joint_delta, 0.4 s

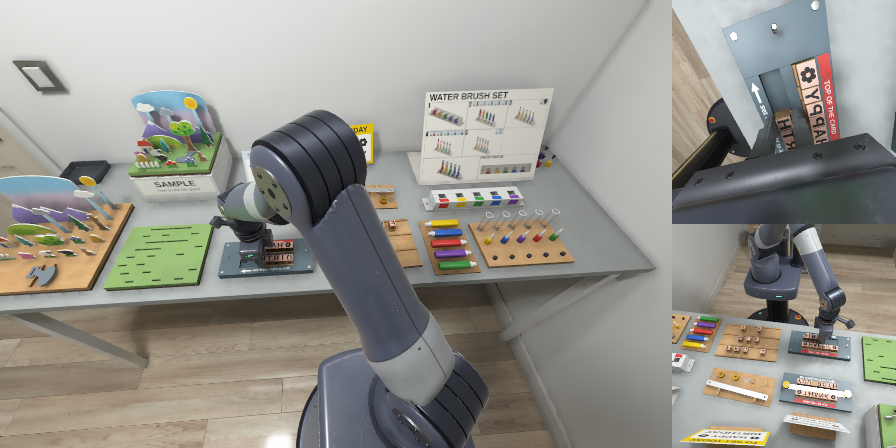R joints -42 46 83 0 51 132, 421 322 39, 0 0 -100, 100 0 0, 24. Torso joints 486. Base. Camera 16 149 685, 62 -5 -78, -7 -100 0

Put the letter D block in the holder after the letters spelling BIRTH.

R501493500500508499510
